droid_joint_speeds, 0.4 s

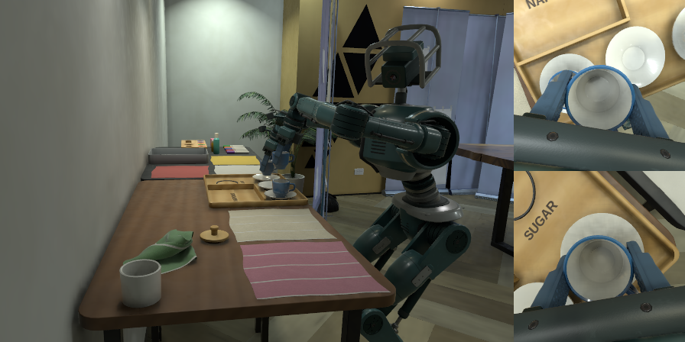R joints 92 54 -87 119 -107 97 -82, 452 -249 867, 28 -20 -94, -58 -82 0, 61. L joints 101 17 -85 100 -92 83 -130, 451 -33 939, 27 -19 -94, -57 -82 0, 61. Torso joints 263. Base. Camera 776 1296 1185, -18 -96 -21, -98 18 2

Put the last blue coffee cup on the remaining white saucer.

[-0.05, 0.00, -0.03, 0.00, -0.06, -0.05, 0.02, 0.54, 0.00, 0.00, 0.00, 0.00, 0.00, 0.00, 0.00, 0.53, 0.000, 0.000, 0.000, 0.000]
